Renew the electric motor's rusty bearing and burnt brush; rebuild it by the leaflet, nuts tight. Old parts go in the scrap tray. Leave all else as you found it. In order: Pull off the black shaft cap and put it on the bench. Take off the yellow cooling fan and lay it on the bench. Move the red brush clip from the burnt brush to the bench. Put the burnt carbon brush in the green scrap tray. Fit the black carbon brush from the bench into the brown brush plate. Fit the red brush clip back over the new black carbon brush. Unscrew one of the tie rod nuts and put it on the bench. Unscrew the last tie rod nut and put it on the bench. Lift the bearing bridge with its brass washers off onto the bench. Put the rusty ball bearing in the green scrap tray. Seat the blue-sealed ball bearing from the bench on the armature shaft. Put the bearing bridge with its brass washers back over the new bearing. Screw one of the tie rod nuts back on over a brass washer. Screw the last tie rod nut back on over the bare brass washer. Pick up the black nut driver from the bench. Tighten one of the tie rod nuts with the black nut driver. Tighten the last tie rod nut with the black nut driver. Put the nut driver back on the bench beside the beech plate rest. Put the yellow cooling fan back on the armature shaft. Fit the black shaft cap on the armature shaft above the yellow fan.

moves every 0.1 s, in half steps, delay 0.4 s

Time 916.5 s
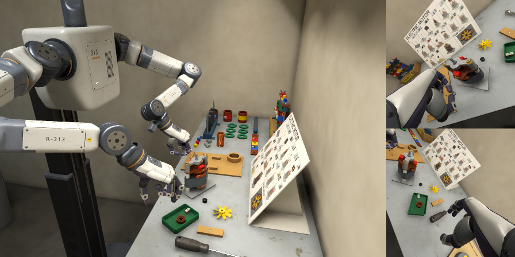C523 R477614396497600498596503527055t515512624i524582626m506581626r490540566l479539559e384543354 L487629490501600507400500508000t518465607i519446608m506455563r490457556l478458551e497563562

L552426486502484501500e526392478
L570452479502480501500e520390476
L577498478500480500500e510430474
L574538481500482500500e503486480
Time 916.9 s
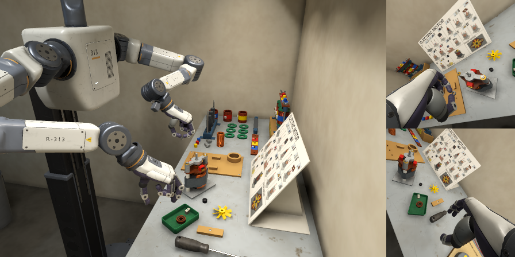C523 R477614396497600498596503527055t515512624i524582626m506581626r490540566l479539559e384543354 L491609489500600507400500498000t518465607i519446608m506455563r490457556l478458551e501550560

L554568488500486500500e499532485
L534578494500490500500e497544484
L517574496498494499500e496542488
L508566497498496499500e495538490
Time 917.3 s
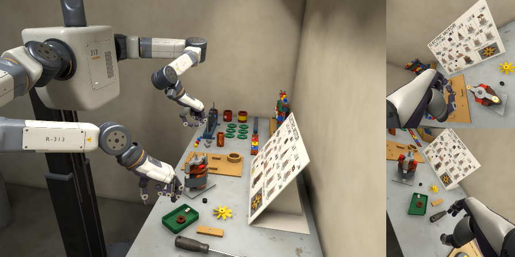C523 R477614396497600498596503527055t515512624i524582626m506581626r490540566l479539559e384543354 L504602485499600507401500485000t518465607i519446608m506455563r490457556l478458551e504536555

L503556499501496498500e495534490
L502546501e495528490
L500534500e498516495
L500524500
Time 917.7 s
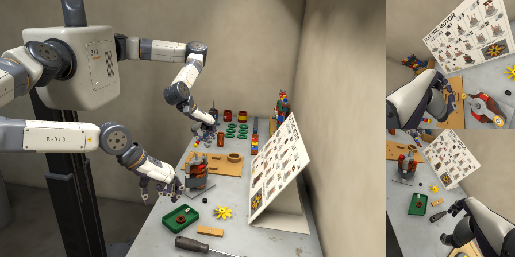C523 R477614396497600498596503527055t515512624i524582626m506581626r490540566l479539559e384543354 L511617484498600507402500478000t518465607i519446608m506455563r490457556l478458551e503544552

L500512500
hold
hold
L500500504
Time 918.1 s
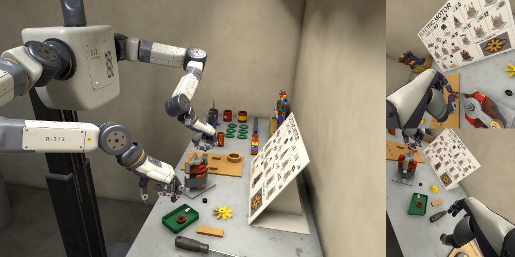C523 R477614396497600498596503527055t515512624i524582626m506581626r490540566l479539559e384543354 L511626484499600507403500477000t518465607i519446608m506455563r490457556l478458551e502548550

L501502509
L501502509
L498502506
L497502501
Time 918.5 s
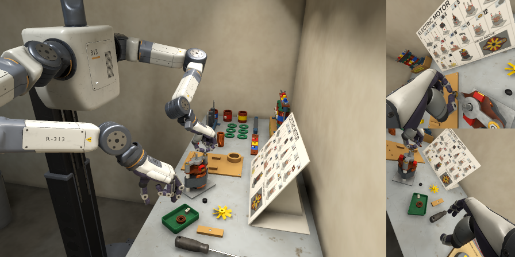C523 R477614396497600498596503527055t515512624i524582626m506581626r490540566l479539559e384543354 L511627484499600507403500477000t518465607i519446608m506455563r490457556l478458551e502549551

L498504499
hold
L501502498
L503500499i501506497
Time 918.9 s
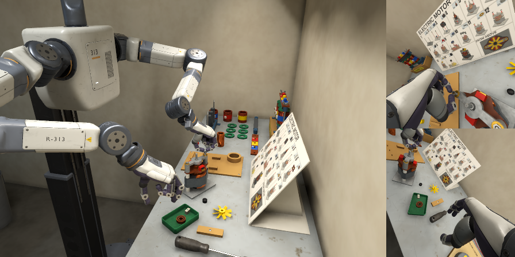C523 R477614396497600498596503527055t515512624i524582626m506581626r490540566l479539559e384543354 L511627485499600507403500477000t518465607i519446608m506455563r490457556l478458551e502549552

L502500501t500497499i500504499
hold
L499502502t500496498i500504498
Lt500495498i501505498
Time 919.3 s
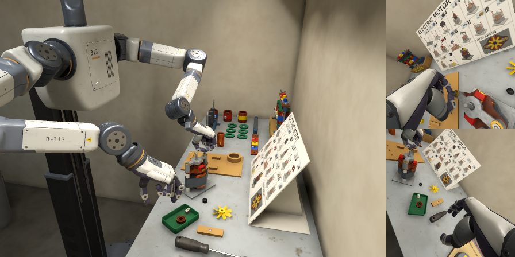C523 R477614396497600498596503527055t515512624i524582626m506581626r490540566l479539559e384543354 L511627485499600507403500477000t518461605i520449606m506455563r490457556l478458551e502549552

L500500500
Lt500497499i500502499m500500502r500500501l500501501
Lt500502500i499495500m500501505r500501503
Lt500507502i499488501m500501506r500501506l501503505
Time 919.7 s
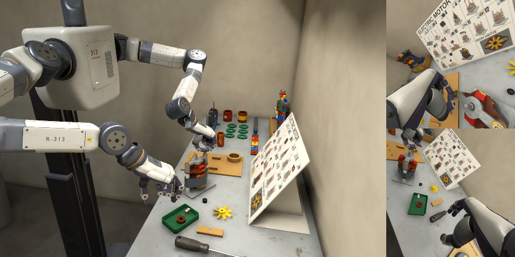C523 R477614396497600498596503527055t515512624i524582626m506581626r490540566l479539559e384543354 L511628485499600507403500477000t518461605i520450607m507455563r490457556l478458551e502549552

Lt500509502i499488501m500501509r500502508l501502505
Lt500506501i499491501
Li499497500m500500505r500501504l500500502
Lt500500499l500500502
Lr500500502
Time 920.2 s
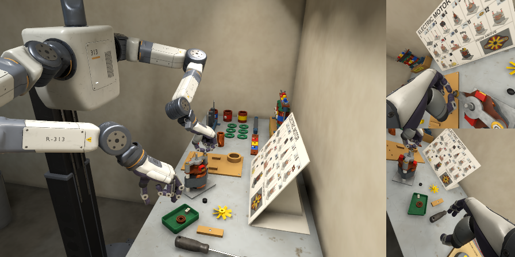C523 R477614396497600498596503527055t515512624i524582626m506581626r490540566l479539559e384543354 L511628485499600507403500477003t518467607i519440608m507457569r490459561l479461555e502549552

Ll500500502
hold
L501502498
L500504494
L499506491
L499506491
